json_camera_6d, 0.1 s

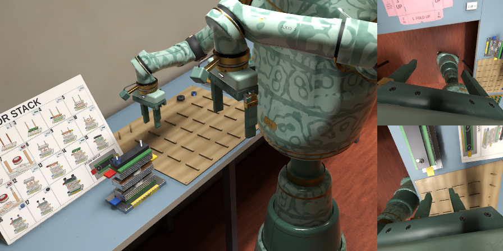R -122 -13 1648, 7 84 53, -75 -31 59, 42. L 92 -15 1013, 8 84 54, -47 -45 76, 110. Base. Camera 1068, -8 -84 -54
{"right": {"position": [-0.122, -0.013, 1.648], "rotation": [-0.662, 0.439, -0.608, -0.746, -0.313, 0.587], "gripper": 0.042}, "left": {"position": [0.092, -0.015, 1.013], "rotation": [-0.877, 0.319, -0.361, -0.475, -0.447, 0.758], "gripper": 0.110}, "base": [0.000, 0.000, 0.000]}

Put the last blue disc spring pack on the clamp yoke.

{"right": {"position": [-0.103, -0.034, 1.713], "rotation": [-0.661, 0.446, -0.603, -0.746, -0.312, 0.588], "gripper": 0.042}, "left": {"position": [0.092, -0.016, 1.013], "rotation": [-0.877, 0.318, -0.361, -0.475, -0.447, 0.758], "gripper": 0.110}, "base": [0.000, 0.000, 0.000]}
